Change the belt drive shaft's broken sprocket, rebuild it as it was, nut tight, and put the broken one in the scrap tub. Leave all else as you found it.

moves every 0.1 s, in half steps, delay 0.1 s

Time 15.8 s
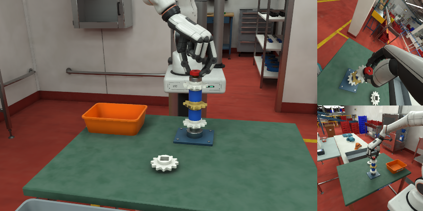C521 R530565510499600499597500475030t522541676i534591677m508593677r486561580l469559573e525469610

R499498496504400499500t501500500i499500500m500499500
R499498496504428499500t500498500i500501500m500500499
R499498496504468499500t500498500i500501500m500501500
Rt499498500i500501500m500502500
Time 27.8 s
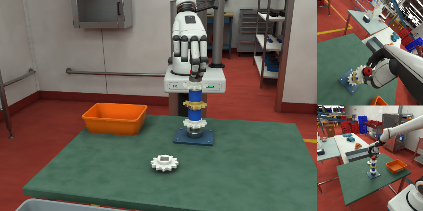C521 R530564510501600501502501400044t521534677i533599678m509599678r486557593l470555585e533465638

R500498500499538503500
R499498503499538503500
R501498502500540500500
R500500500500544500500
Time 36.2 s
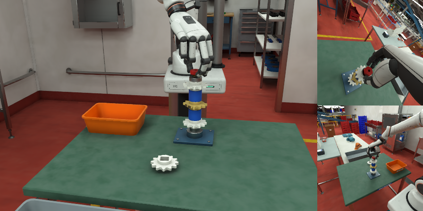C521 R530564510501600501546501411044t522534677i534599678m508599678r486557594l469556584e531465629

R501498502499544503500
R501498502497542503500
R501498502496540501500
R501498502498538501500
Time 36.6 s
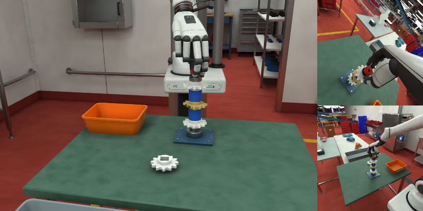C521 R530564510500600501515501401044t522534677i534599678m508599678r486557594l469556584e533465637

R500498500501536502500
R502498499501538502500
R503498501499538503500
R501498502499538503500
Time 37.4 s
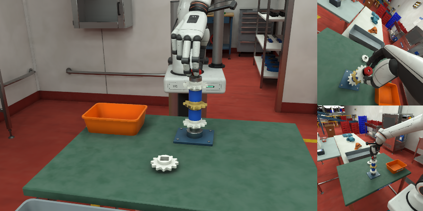C521 R530564510501600500458501409044t522534677i534599678m508599678r486557594l469556584e532465639

R498500501501564502500
R498500501501584502500
R499500498501596502500
R500500500503602501500
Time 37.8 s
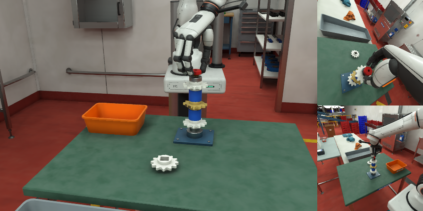C521 R530564510501600499415500447044t522534677i534599678m508599678r486557594l469556584e534465630

R500502500504604501500
R500502500504606501500
R499502503504608501500
R499502503502608499500
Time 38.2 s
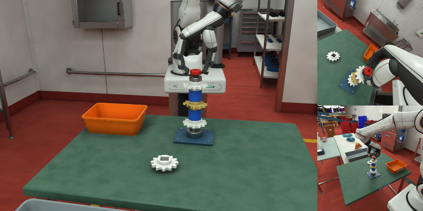C521 R530564510500600499401500514044t522534677i534599678m508599678r486557594l469556584e539470607

R499504503502606499500
R499504503504608499500
R499502503503608497500
R499502503501608497500
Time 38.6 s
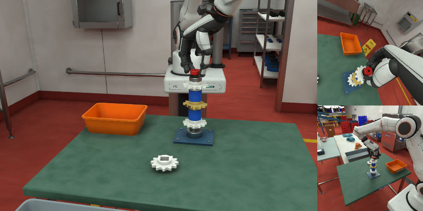C521 R530564510499600500451500587044t522534677i534599678m508599678r486557594l469556584e539480586

R497500503499606498500t500506500i500495500m501494500
R499500503499598498500
R499498504499586496500t499506500i500495500m500494500
R499498504499554496500t500500499i500495500m500494499
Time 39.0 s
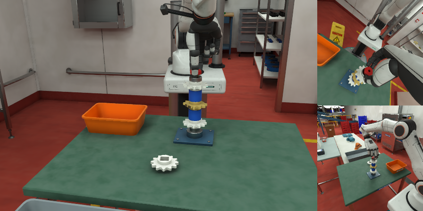C521 R530564509498600500525500597036t521538677i534595678m509594679r486557594l469556584e532485578

Ri500495500m500494499
Ri500495500m500499499
R498498501499494498500t501509498i500498499m500497498
R498498501499462498500t502521495i499493497m499492496r500500497l501500497
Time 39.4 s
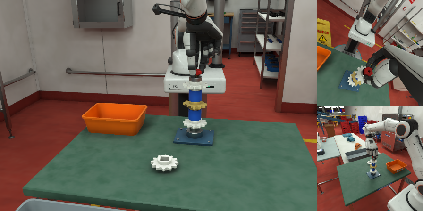C521 R530564510499600500540500592034t521536676i534591678m509592678r486557594l469556584e529485579

R500498500499428498500t502526494i498490497m499488496r500500496l501501496
R501496502500408500500t502526493i498489497m500487495r500500496
R501496504501400502500t501528492i498487496m500486495r500500496l501501496
R501496504501398502500t501531490i498485495m500484494r500500496
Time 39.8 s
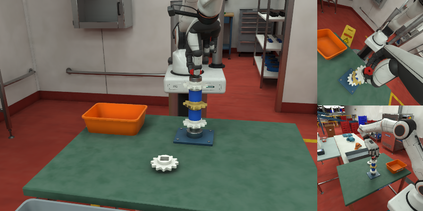C521 R530564509501600500495500600030t522540676i534591678m508591678r486557590l470557581e534484579

R501496504501396502500r500501496l501501497
R501496504501398502500r499501496l500501497
R501496504501396502500r499501496l500501497
R501496502501396502500
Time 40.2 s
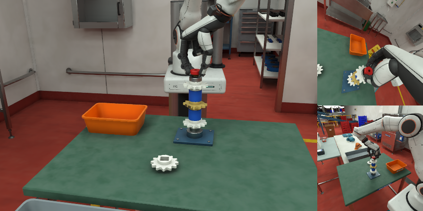C521 R530564510501600501420500560030t522540676i534590678m509591678r486558584l470558576e540477590

R499496504498394501500r500501497l500501497
R499496504498398501500
R501496504498398501500
R501494504497398499500t500531490r499502498
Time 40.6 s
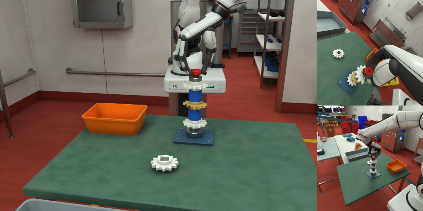C521 R530564510500600501401500486030t522540676i534590678m509591678r486559581l469559573e539468610

R499496504497400499500
R499496504497412499500
R499494504497426499500
R499496504497434499500
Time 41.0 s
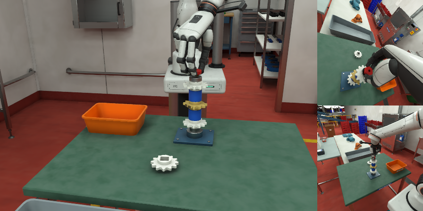C521 R530564510500600502434501425030t522540676i534591678m509591678r485560580l469559573e533465631

R499496504497440499500
R499496504497452499500
R499496503497460497500
R499496503499462496500
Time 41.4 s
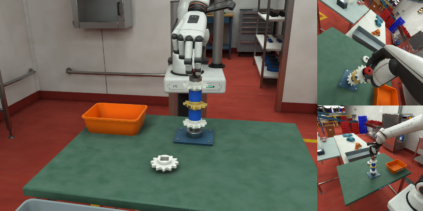C521 R530564510499600501470501405030t522540676i534591678m509591678r485560580l469559573e532465639

R499496503499464498500t499531490r500501499
R499496503499464498500
R497496503499462498500
R497496503499462498500
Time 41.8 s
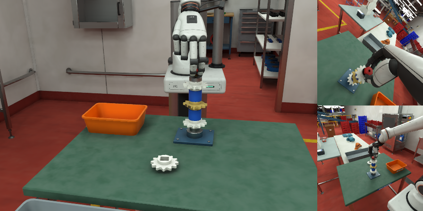C521 R530564510499600501494501400030t521540676i534591678m509591678r486561579l469559572e533465640

R497496503499462498500
R497496503499462498500
R496496501501462497500
R496496501501458497500
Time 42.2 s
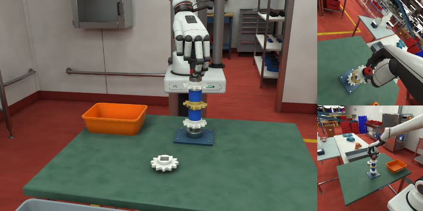C521 R530564510499600500527501404030t521540676i534591678m509592678r486561579l469559572e533465637

R498496501499452498500
R496496501499446498500
R496496501501442497500
R498496501503432497500
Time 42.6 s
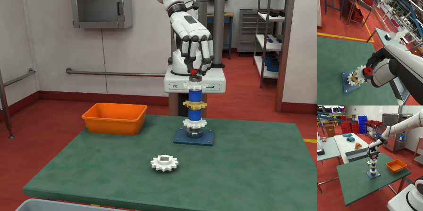C521 R530564510499600499561500421030t521540676i534591678m509592678r486561579l469559572e531465629

R498498501503420497500
R498498501501412497500
R498498501502404499500
R498498501504400499500t500516496i499493498m500491497
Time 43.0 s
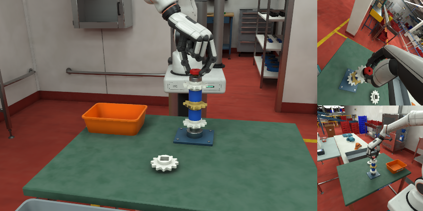C521 R530564510499600498596500471030t520540676i534590678m509592678r486561579l469559572e526468612

R498498501506400498500t501500500i500499500m500499500
R500498500506420498500t500499500i500501500m500501500
R500498500504460501500t500499500i500502500m500501500
Rt499499500i500502500m500502500
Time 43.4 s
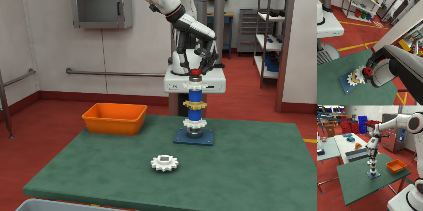C521 R530564509500600499594500535034t521538677i535592678m509593679r486561579l469559572e523476593

Rt499498500i500502500m500503500
Rt500495500i499505500m500507499r500498505l501498503
Rm500505499l501496505
R501498502500514500500t501498500r500496506l500499506
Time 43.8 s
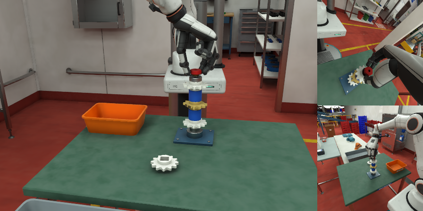C521 R530564510500600500593500536042t520534677i534596678m509598678r486559582l469558574e523477591

R499498503500552500500i500502500r500499507l500499504
R499498504500584500500r500499506
R499496504497596499500r500500506l501500502
R499496503496600499500r500500503l501501504
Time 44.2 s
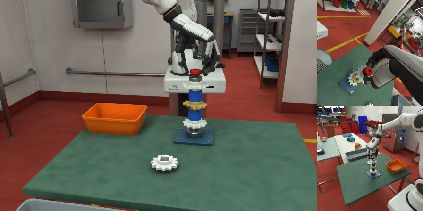C521 R530564510499600502600501502045t521533677i534599678m509600678r486557589l469556579e523473599

R499496503496594501500r500500503l501500502
R501496504496588501500l500500502
R501496504494580502500l500499502
R501496502494568502500
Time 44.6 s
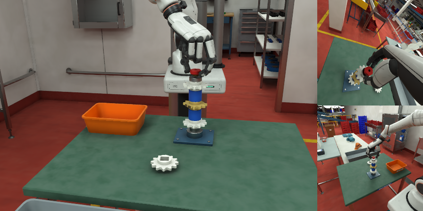C521 R530564510500600502572502431045t521534677i534599678m509600678r486557594l469556583e528466619

R501496502496556501500
R501496502496552501500l501500501
R501496502496550501500
R501498502498546501500
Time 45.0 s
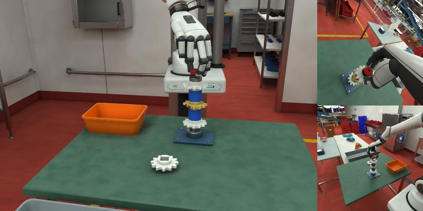C521 R530564510500600501536501407045t521534677i534599678m509600678r486557594l470556584e532465632

R501498502499540503500
R500498500499538503500
R501498502498538501500
R501498502498538501500
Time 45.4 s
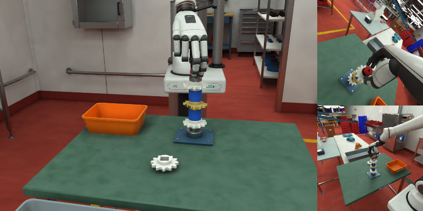C521 R530564510501600501505501400045t521534677i534599678m509600678r486557594l470556585e533465638

R501498502499538503500
R502498499501538502500
R502498499501540502500
R500498500501540502500
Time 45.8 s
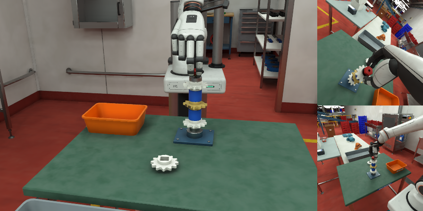C521 R530564510501600501476501403045t521534677i534599678m509600678r486557594l470556585e533465640

R498498501499540503500
R498500501501542502500
R500500500501554502500
R500500500501572502500
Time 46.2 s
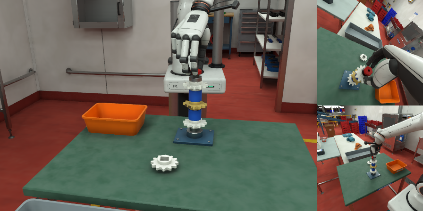C521 R530564510500600500451501413045t521534677i534599678m509600678r486557594l470556585e532465638

R500500500501582502500
R500500500501590502500
R500500500503598501500
R500502500503602501500
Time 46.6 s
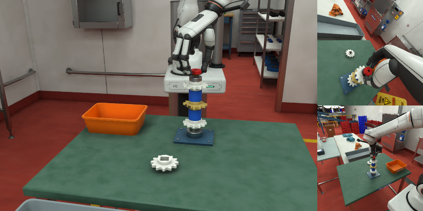C521 R530563510500600499410500457045t521534677i534599678m509600678r486557594l470556585e535466624

R501504502502604499500
R499504503504606499500
R499502503504608499500
R499502503504610499500
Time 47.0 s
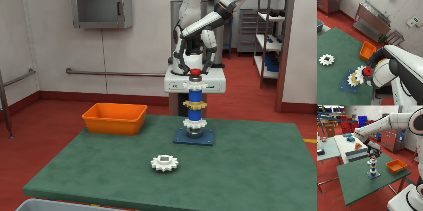C521 R530563510500600499406500533045t521534677i534599678m509600678r486557594l470556585e540472601

R499502503502610499500
R499502503501608497500
R499502503501610496500t500502500i500499500m500499500
R499502503501604496500t500505500i500495500m500496500
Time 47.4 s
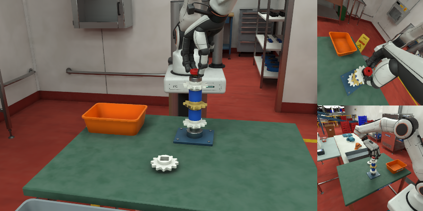C521 R530564510498600499471500596045t521534677i534599678m509600678r486557594l470556585e538482583

R499500503501596497500t500505500
R499498503499574498500t500505500i500495500m500496500
R499498504499538496500t500499500i500495500m500496500
Ri500495500m500496500
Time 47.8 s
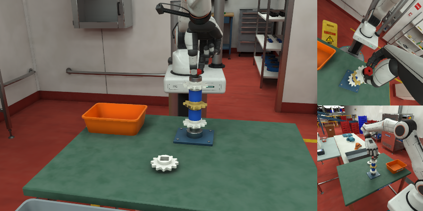C521 R530564509498600501530500596036t521538677i534594678m509596678r486557594l470556585e530485578

Ri499500500m500495500
Ri500501500m500495500
Rt501505499i500497499m500499499
R498498501500482500500t502517496i499491498m500494497r500501497l500500497
R498498501500446500500t502521495i499489497m499492496r500500496l501500496
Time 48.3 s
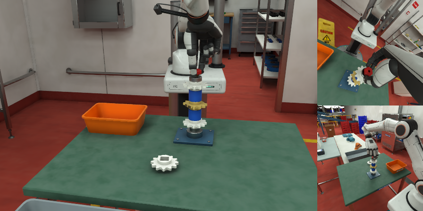C521 R530564510500600500533500594035t521536677i534592678m509591678r486557594l470556585e529485578

R501498502500418500500t502521494i498489497m499490496r500500496
R501498502500402500500t501523494i498488497m500489496r500500496l501501496
R501496502501394502500t501526492i498486496m500488495r500500496
R501496504501390502500t501529491i498484495m500487494r500501496l501501497
